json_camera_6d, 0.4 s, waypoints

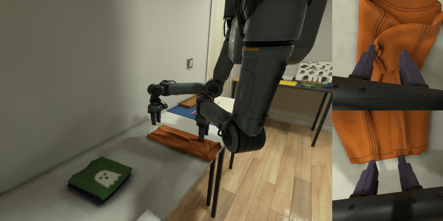R -64 73 1039, 2 92 40, -58 33 -74, 37. L 203 134 881, 2 92 39, -58 33 -74, 44. Base. Camera 1393, -3 -92 -40
{"right": {"position": [-0.064, 0.073, 1.039], "rotation": [0.814, 0.216, -0.539, -0.580, 0.332, -0.744], "gripper": 0.037}, "left": {"position": [0.203, 0.134, 0.881], "rotation": [0.814, 0.214, -0.540, -0.581, 0.333, -0.743], "gripper": 0.044}, "base": [0.000, 0.000, 0.000]}

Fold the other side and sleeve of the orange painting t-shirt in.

{"right": {"position": [-0.062, 0.076, 1.031], "rotation": [0.814, 0.215, -0.539, -0.580, 0.340, -0.740], "gripper": 0.030}, "left": {"position": [0.201, 0.136, 0.880], "rotation": [0.824, 0.206, -0.528, -0.566, 0.343, -0.750], "gripper": 0.030}, "base": [0.000, 0.000, 0.000]}
